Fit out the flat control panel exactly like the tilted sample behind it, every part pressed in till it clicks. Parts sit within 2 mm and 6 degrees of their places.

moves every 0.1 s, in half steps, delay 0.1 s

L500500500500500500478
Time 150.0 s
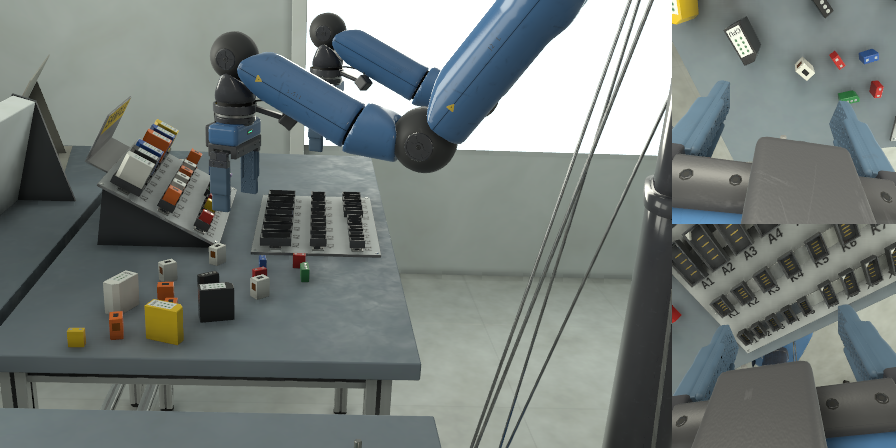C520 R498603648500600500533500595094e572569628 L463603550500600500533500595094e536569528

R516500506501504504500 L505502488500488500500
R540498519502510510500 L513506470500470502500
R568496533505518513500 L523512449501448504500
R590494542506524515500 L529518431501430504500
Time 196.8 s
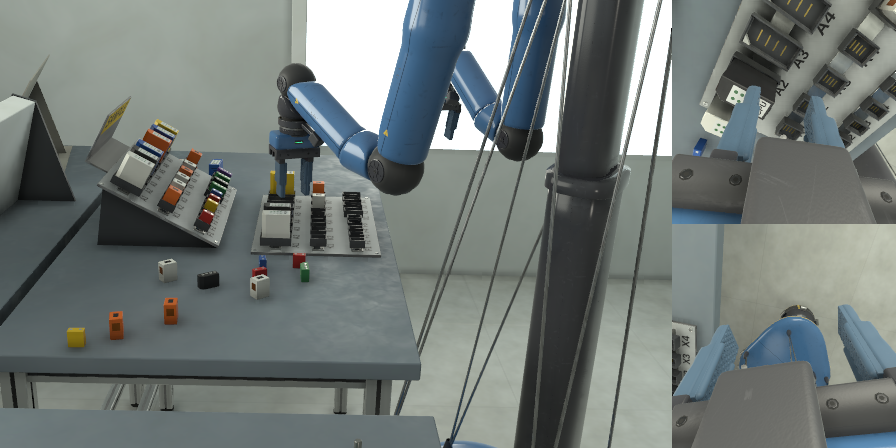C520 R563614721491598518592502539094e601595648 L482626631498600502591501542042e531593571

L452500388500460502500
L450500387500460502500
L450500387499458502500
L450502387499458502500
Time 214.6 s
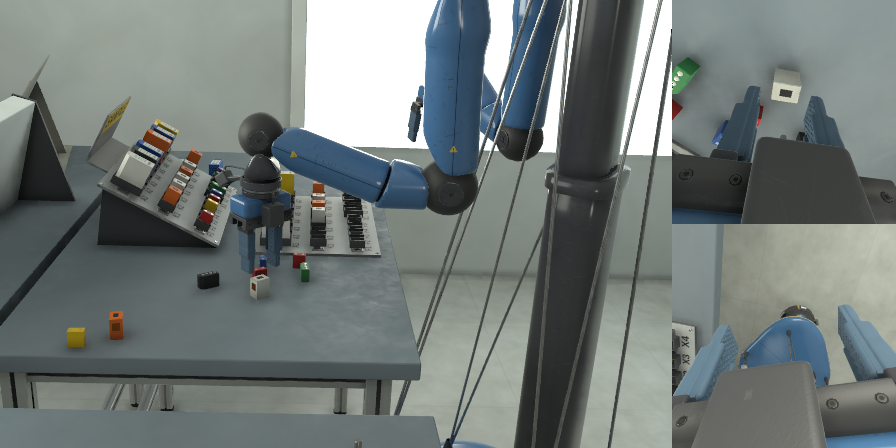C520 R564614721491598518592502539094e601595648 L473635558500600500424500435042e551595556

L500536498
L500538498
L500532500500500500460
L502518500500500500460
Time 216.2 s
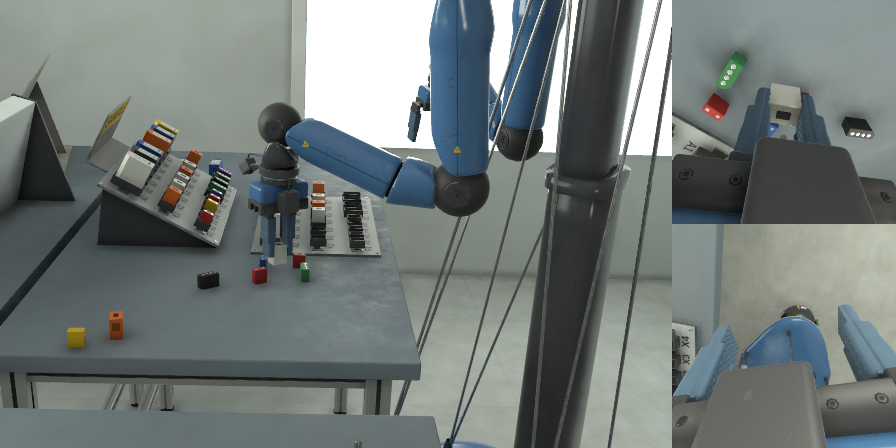C520 R564614721491598518592502539094e601595648 L481633573499600499415499448025e555594552

L540494607501532498500
L535496611502532500500
L534498613502530500500
L529500612501530498500
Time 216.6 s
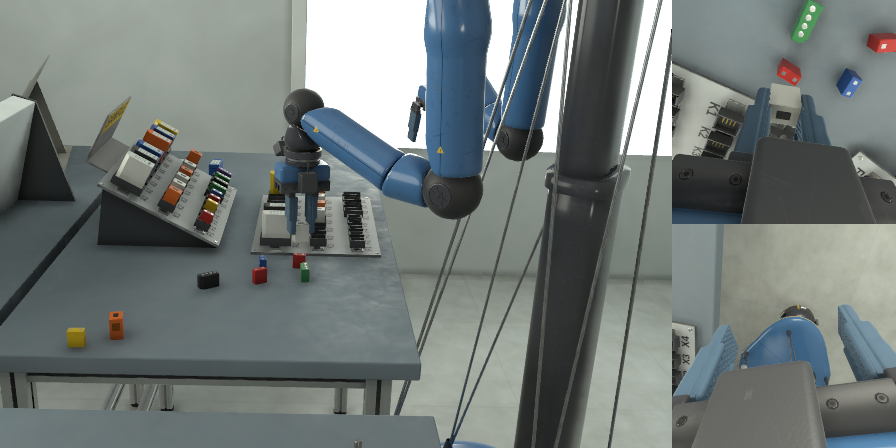C520 R563614721491598518592502539094e601595648 L489631597499600499405499470025e551595550

L527502611501530498500
L520504600502526500500
L514510583502522500500
L507518556502514500500
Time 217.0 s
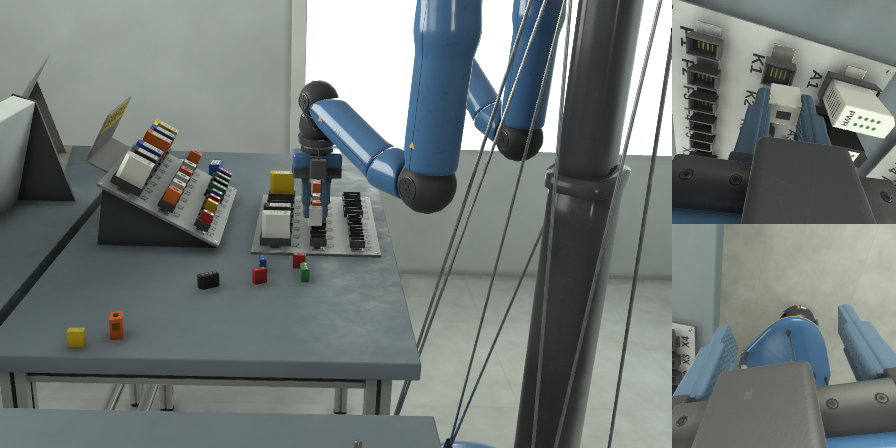C520 R564615721491598518592502539094e601595648 L495632620500600499400499491025e541595559

L503522530502508500500
L501514512
L501504504
hold
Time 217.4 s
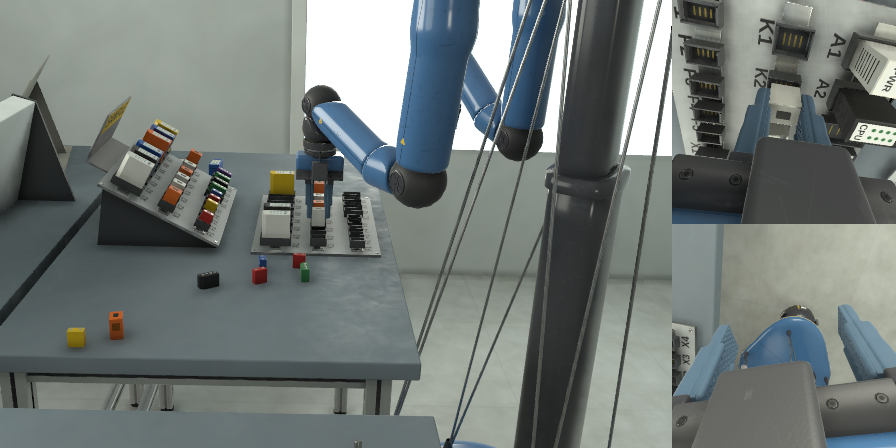C520 R563615721491598518592502539094e601595648 L496636628500600500400500498025e539595563

hold
L500504500
L500508502
L500512502
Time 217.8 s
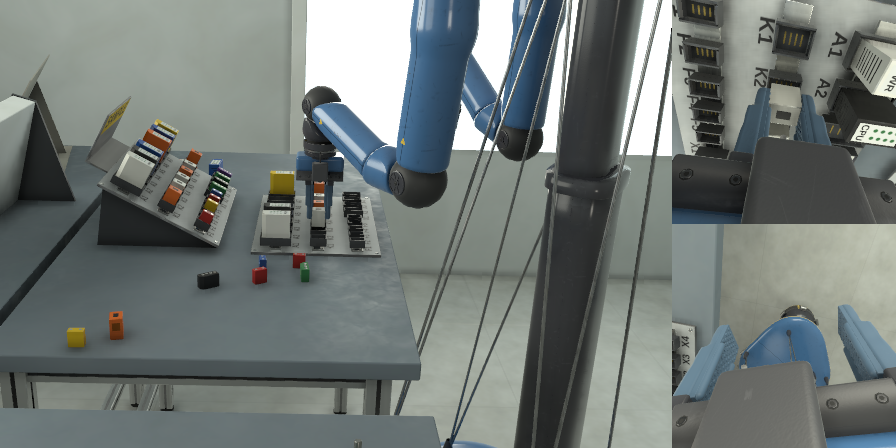C520 R564615721491598518592502539094e601595648 L497636629500600500400500498025e539595563

L500512500
L500512500
L500518500
L500522500
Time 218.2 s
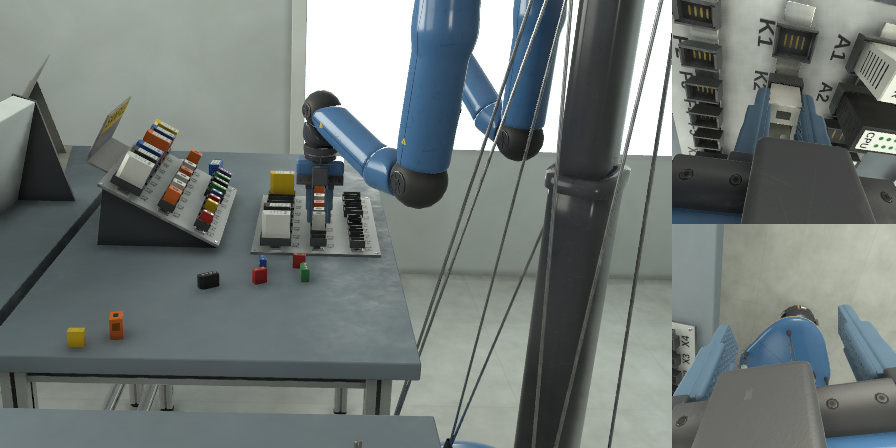C520 R564614721491598518592502539094e601595648 L497638629500600500400500498025e539595563

L500524500
L500522500
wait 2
L500508500500500500510
L500502500500500500513
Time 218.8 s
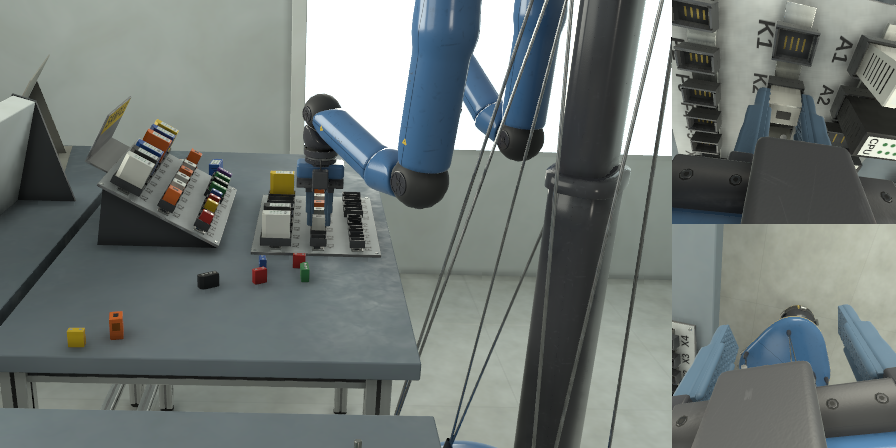C520 R564614720490598518592502539094e601595648 L497640629500600500400500498025e539595563

L500500500
hold
L500500500
L500494500
